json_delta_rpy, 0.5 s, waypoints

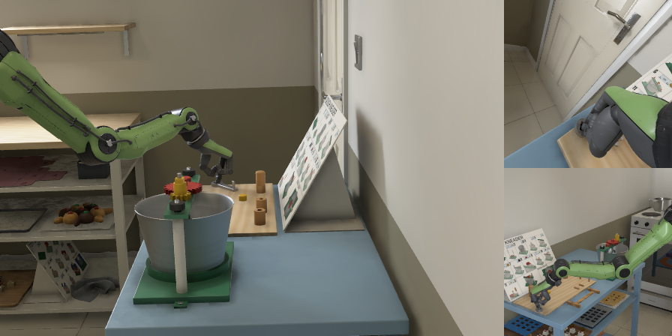R 670 -345 23, 0 0 -100, 89 -46 1, 0, tips 21 44 80, 18 46 124, 6 43 74, -10 40 67. Base. Camera -976 -1600 571, 80 55 -24, 56 -83 -3

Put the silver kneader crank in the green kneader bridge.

{"arm": {"position": {"x": 8.0, "y": -4.5, "z": 27.6}, "rotation": {"roll": 0.0, "pitch": 0.1, "yaw": -0.6}, "thumb": {"thumb_x": -0.5, "thumb_y": -0.1, "thumb_z": -0.1}, "index": {"index_x": -0.6, "index_y": 2.1, "index_z": 0.0}, "middle": {"middle_x": 0.0, "middle_y": 0.0, "middle_z": -0.1}, "ring": {"ring_x": 0.0, "ring_y": 0.0, "ring_z": -0.1}}}
